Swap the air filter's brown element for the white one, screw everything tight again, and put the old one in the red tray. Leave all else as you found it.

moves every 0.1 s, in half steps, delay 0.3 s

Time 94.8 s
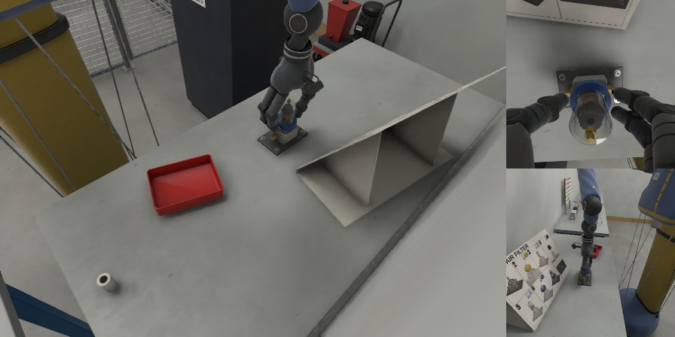C551 R528625401500600500408500460064t500456676i515543678m485542678e477476329

R499498502500602500500e493548481
R498500501499600502500
R499498504498600499500
R499500504498600499500
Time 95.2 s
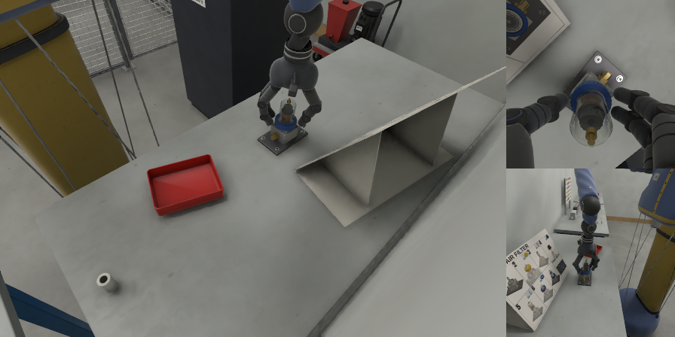C551 R528626401500600500407500538064t500456676i515543678m485542678e474486323

R499498502500600500500e489544487
R499498502500600500500
R498498501500598500500
R498498501499600502500e492542493
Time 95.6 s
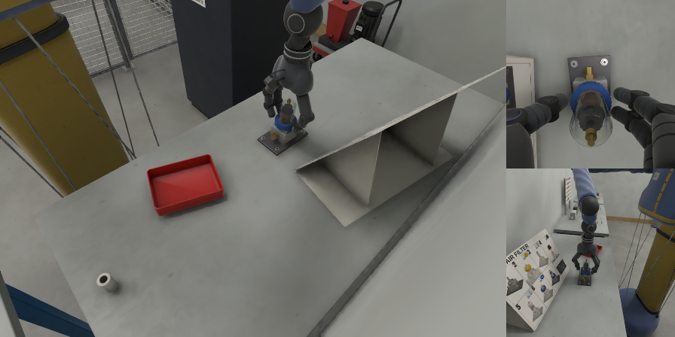C551 R528626401500600500459500591064t500456676i515543678m485542678e472496319

R498498501499600502500
R499498504498598499500
R499498504498600499500e490538497
R496500505500598500500
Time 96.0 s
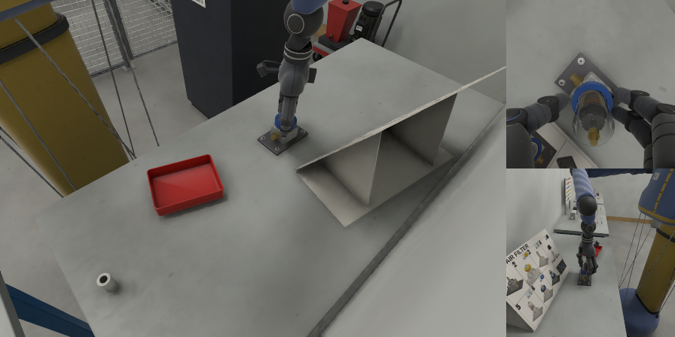C551 R527626400500600500533500595064t500456676i515543678m485542678e470505317

R496498505500596500500
R499498504500570500500e497522503
R499498502498532499500
hold
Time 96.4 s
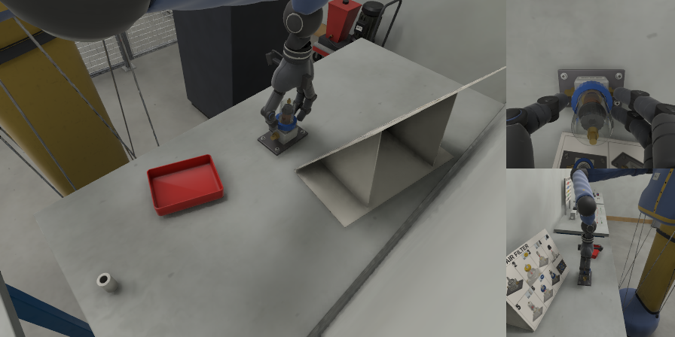C551 R527626401500600500588500548064t500456676i515543678m485542678e467513316

hold
Rt500501500
Rt500505500i500495500m500495500e502494501
Re504486501
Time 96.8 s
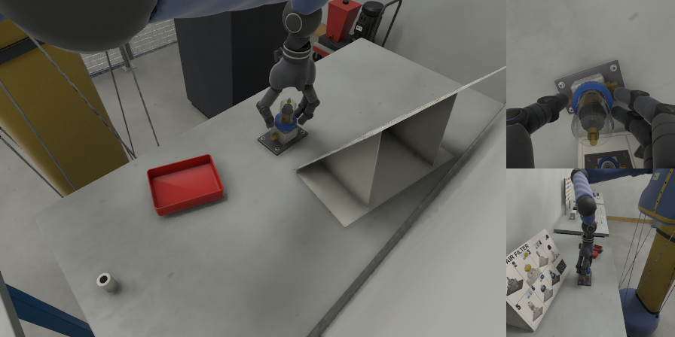C551 R527626401500600500594500535064t500456676i515543678m485542678e467513316

R499498502500498500500t500505500i500495500
Rt500505500i500495500m500495500
R499498504500498500500i500495500
R499498504500496500500t500500501i500499500m500500501
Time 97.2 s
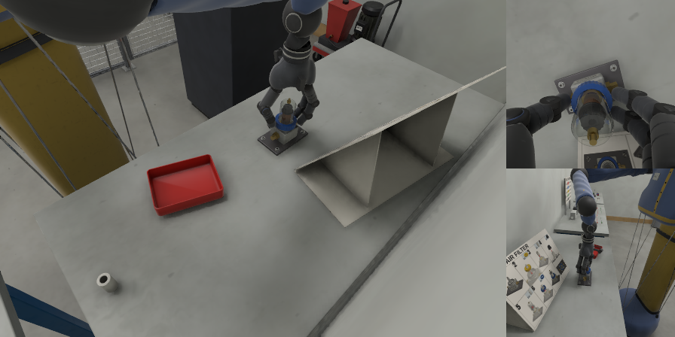C551 R527626401500600499594500535055t500461676i515538678m485538678e468511317

Rt500508498i500495499m500495499
R499498502500490500500t500517495i500489497m500488497
R499498502500456500500t500523493i500484496m500483496
R499498502500420500500t500521494i500484496e509470505
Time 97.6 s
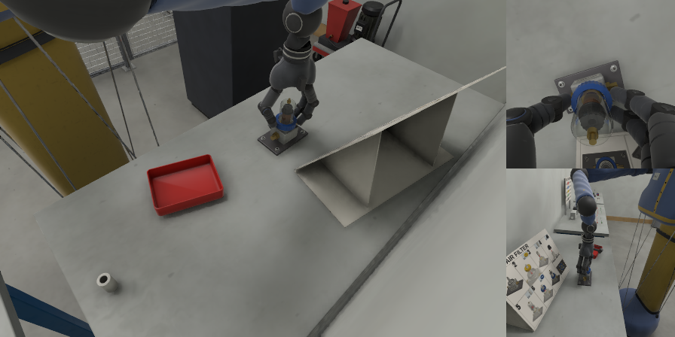C551 R527626401500600500593500537053t500462677i515537678m485537678e468511317

R501496502500404500500t500522494i500483496m500483496
R501496502500400500500
R501498504500398500500m500483496e515460515
R501496504500398500500
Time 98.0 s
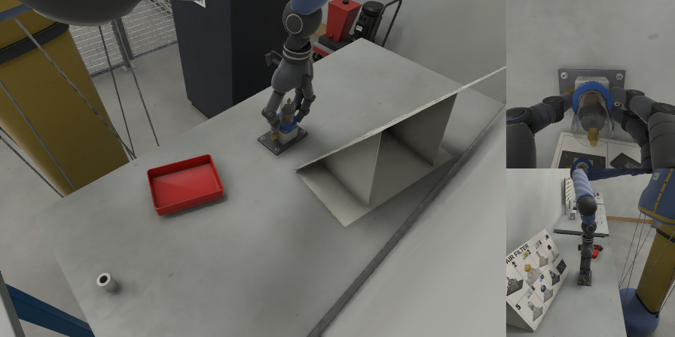C551 R527626401500600500564500577050t500464676i515535678m485536678e469506317

R501496504500400500500
R501498504500400500500
R499498504500400500500e513460518
R499498504500400500500
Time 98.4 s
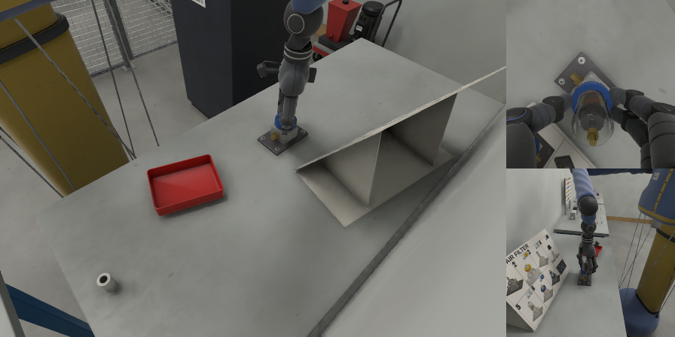C551 R528626401500600500493500600050t500463676i515535678m485536678e472497319

R498496506500400500500
R498498506500400500500
R498498506500400500500e513452527
R498498506500400500500
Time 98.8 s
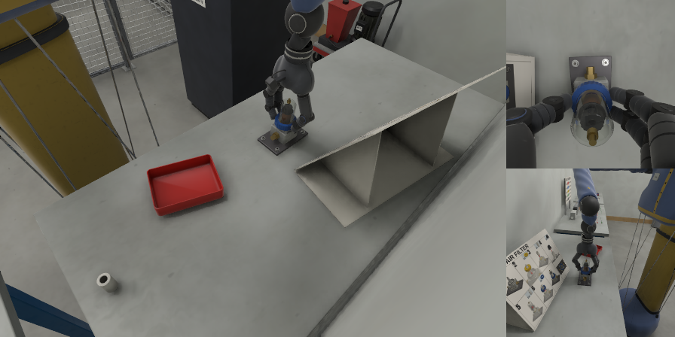C551 R528626401500600500426500567050t500463676i515535678m485536678e474488323

R498498506500398500500
R496498505500394500500e510454530
R497498503502394501500
R497498503500396500500e510454538
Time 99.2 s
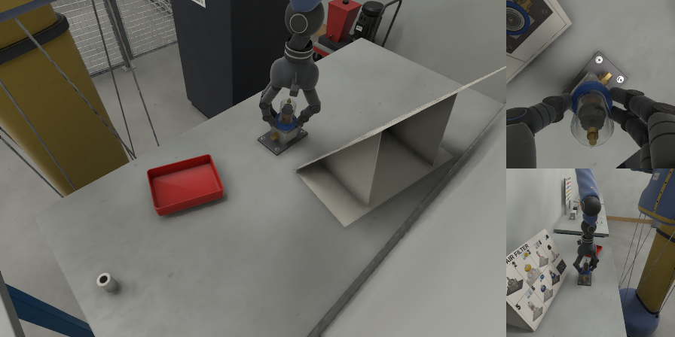C551 R528625401500600499400500497050t500463676i515535678m485536678e477477329

R497498503500396500500
R496498505500396500500
R497498503502396501500e508456546
R497498503502396501500
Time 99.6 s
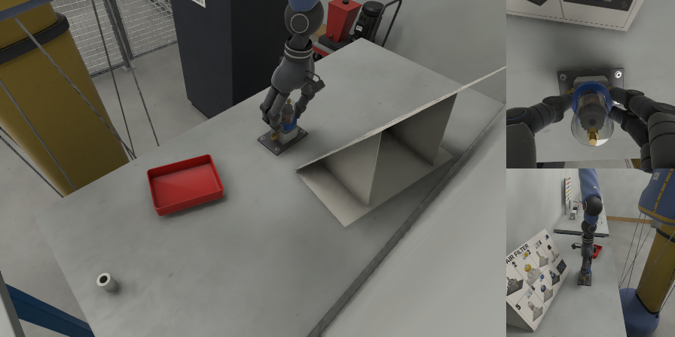C551 R528625401500600499432499427050t500463676i515535678m485536678e479466337

R497498503500392500500
R497498503500390500500
R497498503500390500500
R498498501500410500500
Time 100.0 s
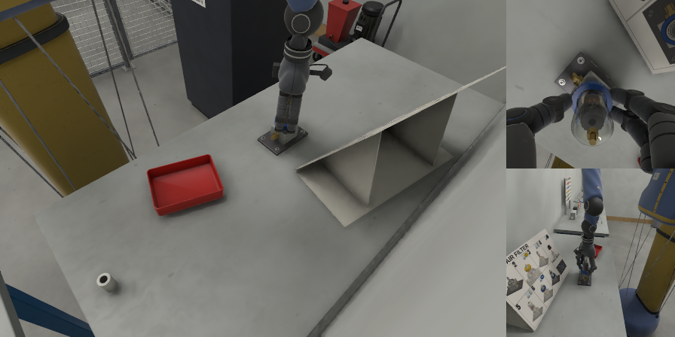C551 R528625402500600500505500400050t500464676i515535678m485536678e480455348

R498498501500454500500e502488528
hold
R499498502502500501500
hold
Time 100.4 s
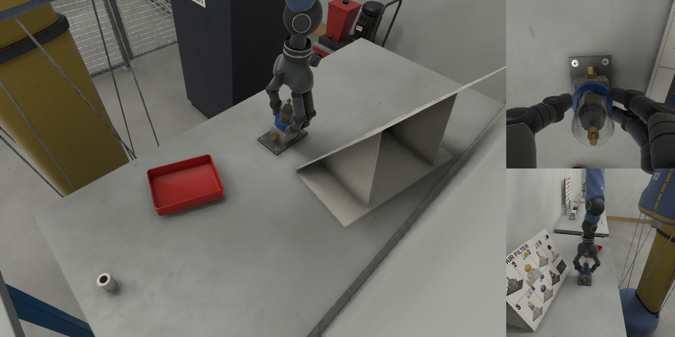C551 R528625402500600499562499422050t500464676i515536678m485536678e481449358

hold
Rt500512497i500491498m500490498
Rt500501500i500499500m500499500e501516484
R499498504500502500500t500499500i500501500m500501500e500524471
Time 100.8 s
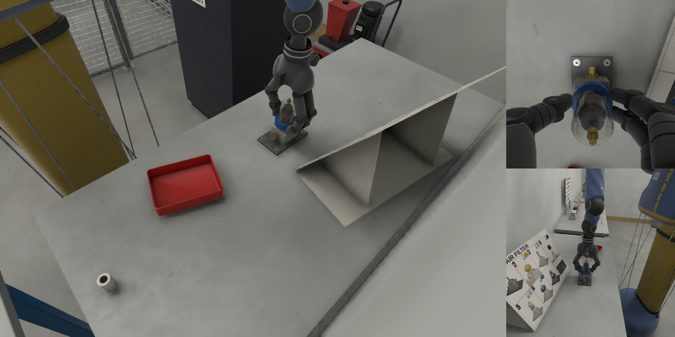C551 R528625401500600500563500422050t500464676i515535678m485536678e481448358

Rt500497500i500502500m500502500e501524475
R499500502500504500500t500496500i500503500m500503500e502510494
R499498502500512500500t500494500i500505500m500504500e501504502
R499496502500550500500m500504500
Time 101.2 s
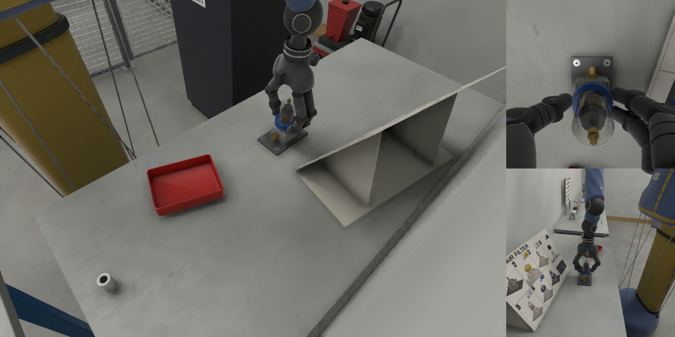C551 R528625402500600500562500421054t500462676i515538678m485539678e480451354

R499498502500588500500m500502500
R500500500500606500500e498548449
R500498500498610499500
R499496502498608499500
